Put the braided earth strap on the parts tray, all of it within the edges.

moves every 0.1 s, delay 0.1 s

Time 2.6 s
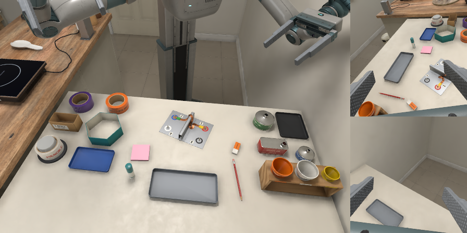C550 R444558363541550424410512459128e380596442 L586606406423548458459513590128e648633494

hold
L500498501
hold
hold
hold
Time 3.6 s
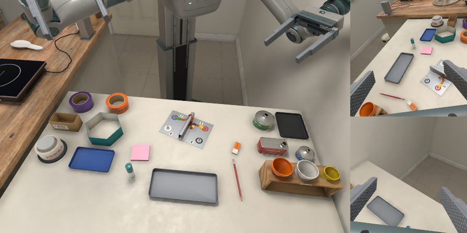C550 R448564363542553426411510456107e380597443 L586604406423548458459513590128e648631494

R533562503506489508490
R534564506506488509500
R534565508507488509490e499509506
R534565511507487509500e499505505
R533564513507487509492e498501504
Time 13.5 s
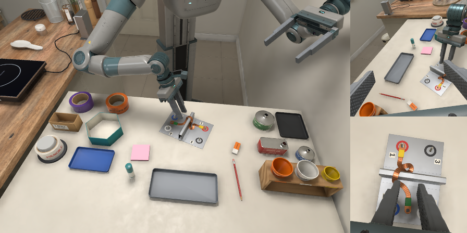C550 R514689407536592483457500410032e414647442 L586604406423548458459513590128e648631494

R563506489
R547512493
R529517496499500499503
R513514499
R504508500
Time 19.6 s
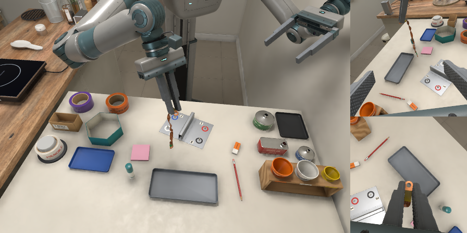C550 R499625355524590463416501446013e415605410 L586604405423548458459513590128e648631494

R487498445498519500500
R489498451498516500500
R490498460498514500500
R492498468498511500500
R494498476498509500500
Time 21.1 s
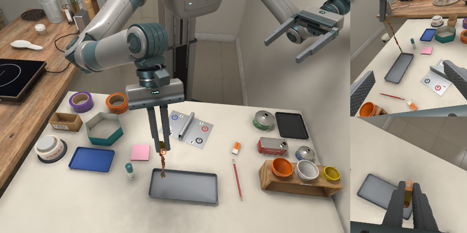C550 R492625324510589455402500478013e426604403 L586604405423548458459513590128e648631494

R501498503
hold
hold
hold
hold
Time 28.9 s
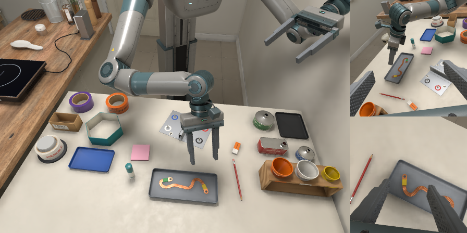C550 R524668339510588455402500478069e445630408 L586604406423548458459513590128e648631494

hold
hold
hold
hold
hold
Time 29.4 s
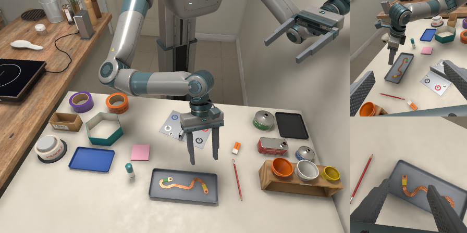C550 R524668339510588455402500478069e445630408 L586604406423548458459513590128e648631494

done
